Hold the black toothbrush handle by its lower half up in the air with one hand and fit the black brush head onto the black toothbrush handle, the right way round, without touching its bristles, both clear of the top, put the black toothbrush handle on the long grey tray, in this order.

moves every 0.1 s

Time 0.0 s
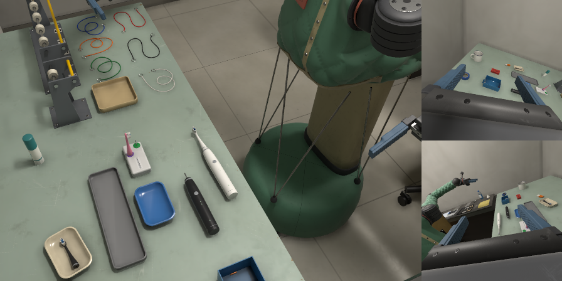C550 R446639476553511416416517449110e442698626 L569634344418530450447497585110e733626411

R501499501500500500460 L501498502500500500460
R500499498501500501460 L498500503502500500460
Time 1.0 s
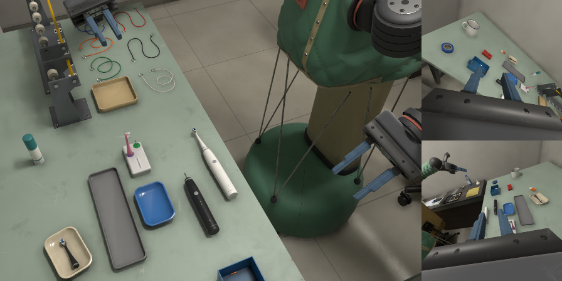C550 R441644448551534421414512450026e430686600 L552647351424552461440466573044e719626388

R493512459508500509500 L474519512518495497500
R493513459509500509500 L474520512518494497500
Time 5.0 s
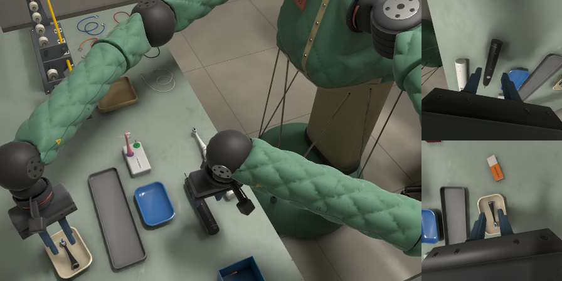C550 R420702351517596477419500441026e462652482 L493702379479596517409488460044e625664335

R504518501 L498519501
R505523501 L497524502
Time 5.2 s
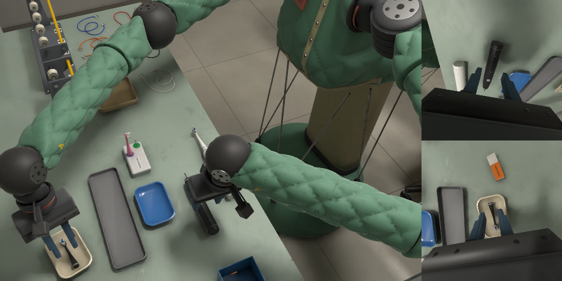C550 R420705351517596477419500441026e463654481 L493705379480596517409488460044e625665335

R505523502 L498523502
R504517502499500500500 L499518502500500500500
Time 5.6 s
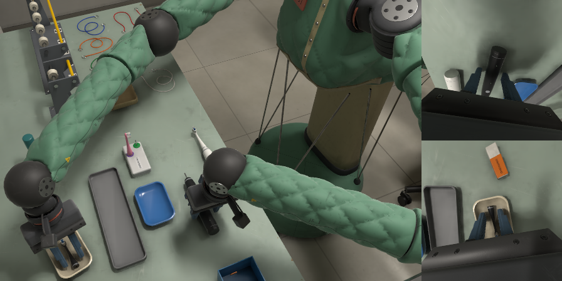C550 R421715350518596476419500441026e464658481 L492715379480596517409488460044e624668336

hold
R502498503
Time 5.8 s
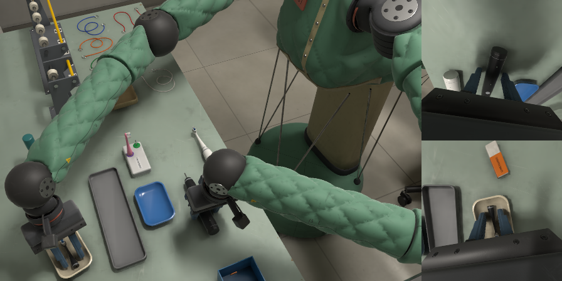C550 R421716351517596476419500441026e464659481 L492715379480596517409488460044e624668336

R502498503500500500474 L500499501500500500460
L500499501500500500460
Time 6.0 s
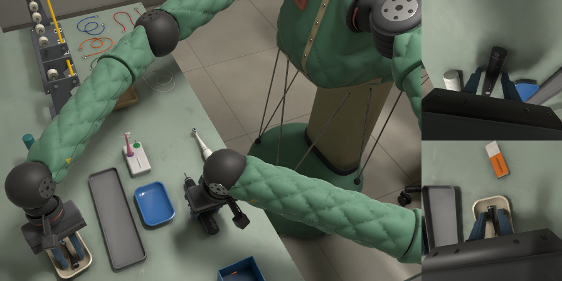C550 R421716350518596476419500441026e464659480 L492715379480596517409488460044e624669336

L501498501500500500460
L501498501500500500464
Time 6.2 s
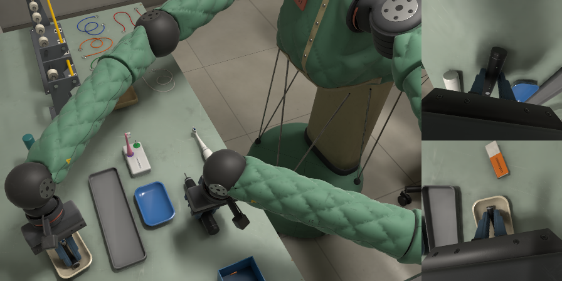C550 R421716350518596476419500441011e464659480 L492715379480596517409488460027e624669336

hold
hold
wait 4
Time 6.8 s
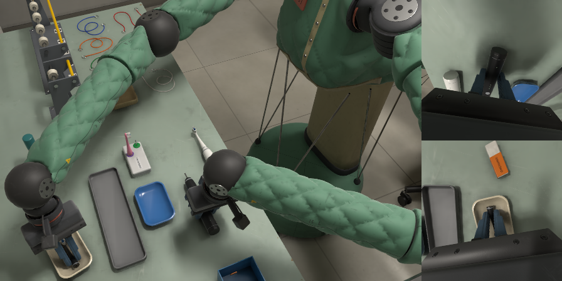C550 R421716350518596476419500441011e464659480 L492715379480596517409488460027e624669336

R502491504 L500491502
R502484504 L500484502
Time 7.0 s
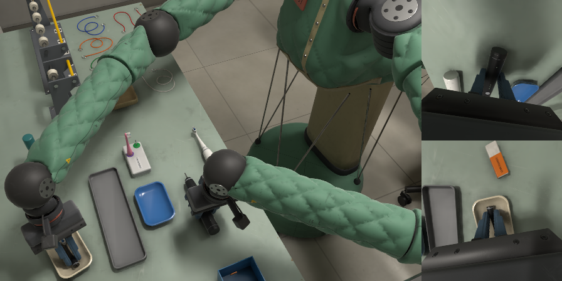C550 R421715350518596476419500441011e464658481 L492715379480596517409488460027e624668336

R502472505500500501500 L500472501
R504465506500501501500 L499465500499500501500
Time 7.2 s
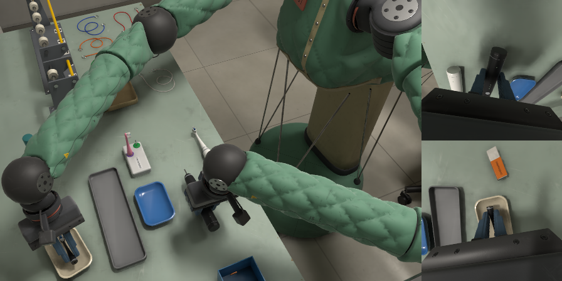C550 R421710351517596476419500441011e462656482 L492710379480596517409488460027e624667336

R507466511500502502500 L496464497498500502500e493492498
R510472518499504503500 L493470495498501502500e491493498
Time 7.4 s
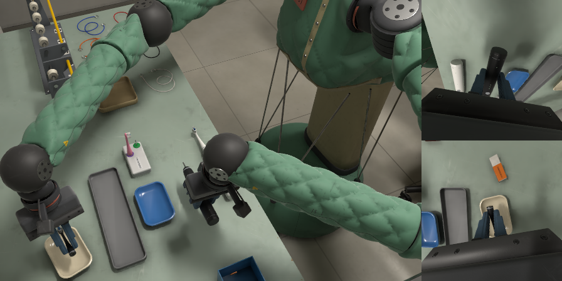C550 R423703352515596476418499442011e458653486 L491702378478596516409486460027e623665335

R514478526498505503500 L490475493497501502500
R518483534497506503500 L489480491496500503500
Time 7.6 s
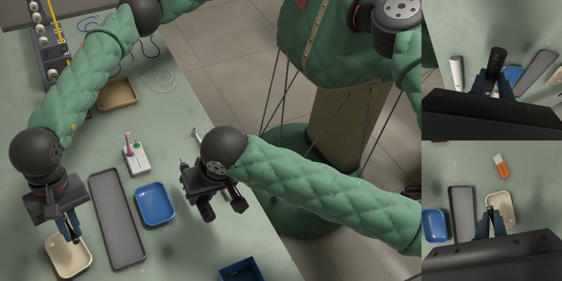C550 R426698357511596475416495445011e450652495 L489697377477596514409484461027e621663335

R522487539497506502500 L490484491496500504500
R525488542498505502500 L492485492497501503500
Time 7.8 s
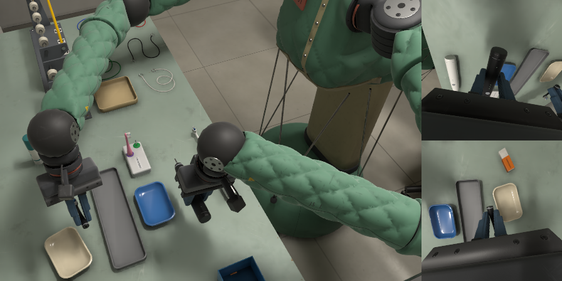C550 R430695365507596472414492450011e442652507 L487694375474596512410480461027e620663335

R527490545498504502500 L492487492497500503500
R527491546498504502500 L493488493497500503500
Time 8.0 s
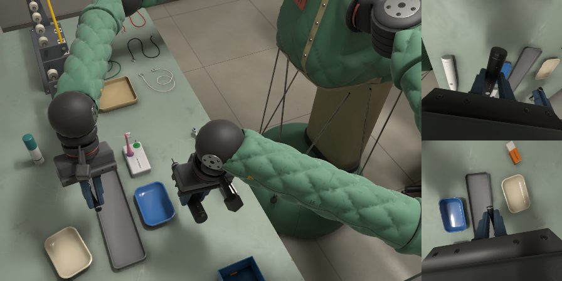C550 R436693374504595470413489453011e436652518 L485691373472596510410478462027e619662335

R527491547498504502500 L493489494497500502500
R526491546499503501500 L493489495497500502500
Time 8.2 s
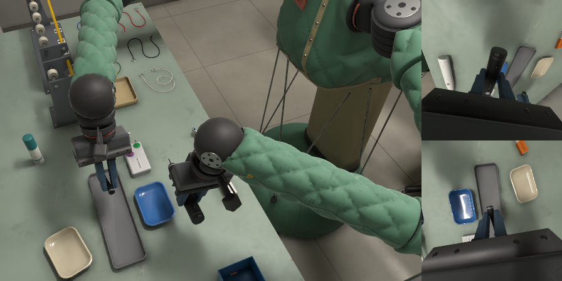C550 R442692384501595468411486456011e432651528 L483689371471595508410476463027e618662335

R526492546499503501500 L494490495497500502500
R527493545499503501500 L495490495498500502500
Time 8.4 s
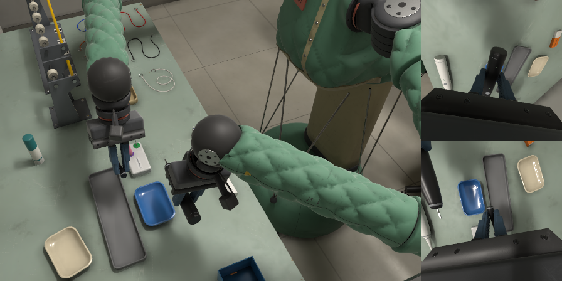C550 R446691391500595467411485457011e429651537 L482688370470595506411474463027e617662335

R527493544499503501500 L495490496498500502500
R526493540499503501500 L495492498498500502500
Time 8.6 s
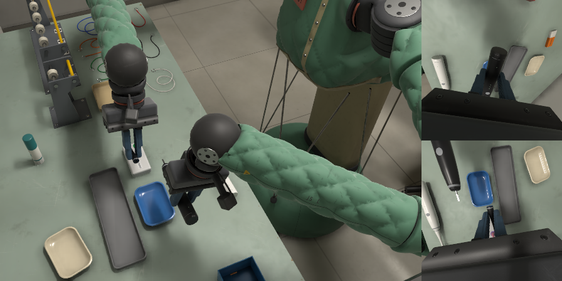C550 R452689401498594466410483460011e426650544 L481686369468595505411472464027e617662335

R522494530499502501500 L494494502
R518495513 L493496508499500501500
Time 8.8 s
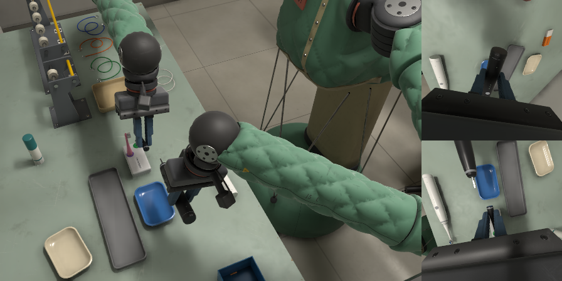C550 R457688408496594465409482462011e425650549 L480685369467594504411471464027e616662335

R513497500500501500500 L493498512
R508498495 L495499511
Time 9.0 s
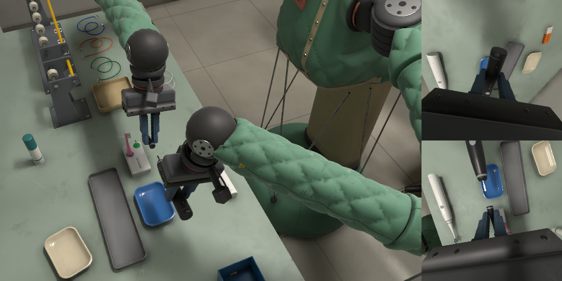C550 R461687410495594465409482462011e426649548 L478684370467594503412470464027e613662335

R505498496 L497498508
R503498498 L499497506
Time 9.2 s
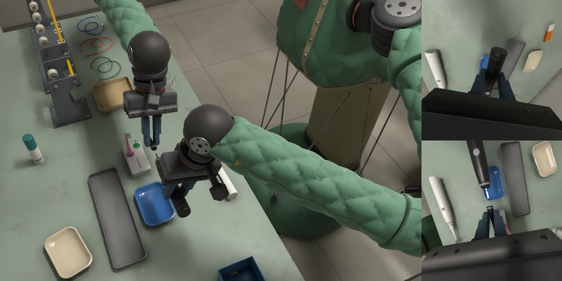C550 R462687408495594465409482463011e426649547 L477685372467594503412470464027e612663335

R501498500
hold
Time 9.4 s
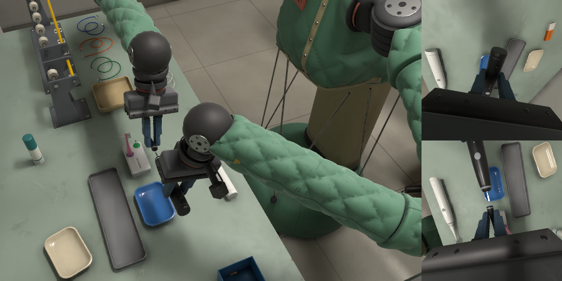C550 R462687408495594465409482463011e426649546 L477685373467594503412470464027e612663335

hold
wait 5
R501497502 L501498501
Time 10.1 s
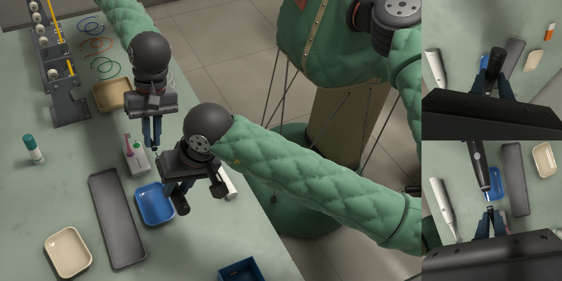C550 R462687408495594465409482463011e426649546 L477685373467594503412470464027e612663335

R501497503
R501497502
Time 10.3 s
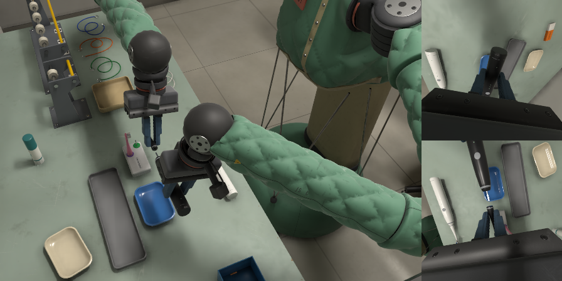C550 R462687408495594465409481463011e426649547 L477685373467594503412470464027e612663335

hold
hold
hold
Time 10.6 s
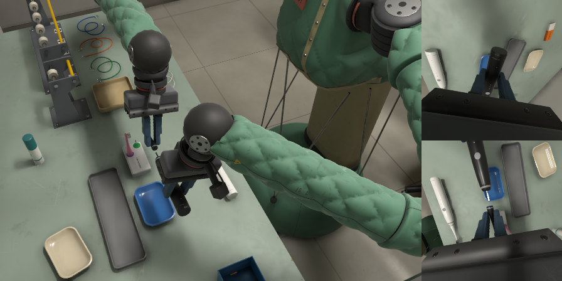C550 R463687408495594465409482463011e426649546 L477685373467594503412470464027e612663335

R501499500
R502499498500499500500
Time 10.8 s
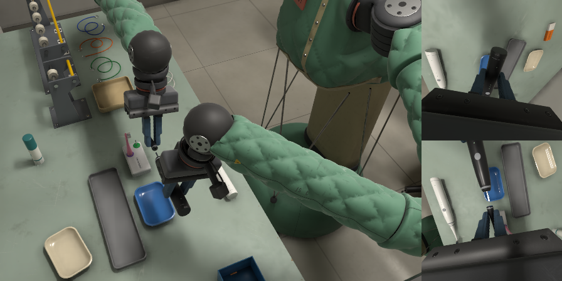C550 R463687408495594465409482463011e426649546 L477685373467594503412470464027e612663335

R502499496
R501498496
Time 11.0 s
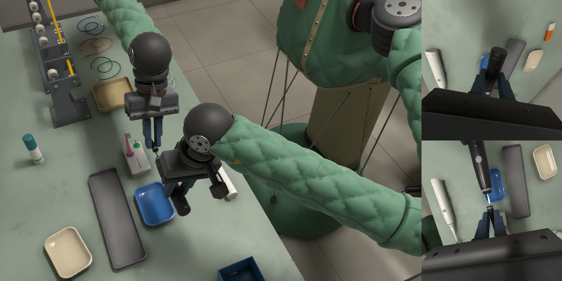C550 R463687406496594465409482462011e426649545 L477685373467594503412470464027e612663335

R501498496
R502498497
